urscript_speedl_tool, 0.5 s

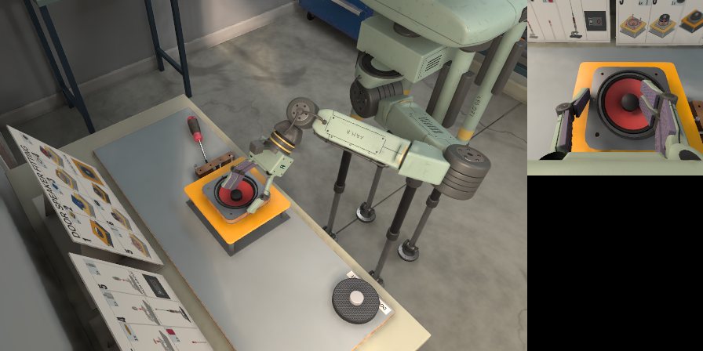R -49 823 653, -59 66 -46, -61 0 79, 80. Base. Camera 921, 0 75 66, 100 0 0

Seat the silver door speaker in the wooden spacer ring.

speedl(in_tool([0.004, 0.000, -0.004, 0.01, 0.01, 0.00]), a=5)
rq_move(108)
set_base([0.000, 0.000, 0.000])
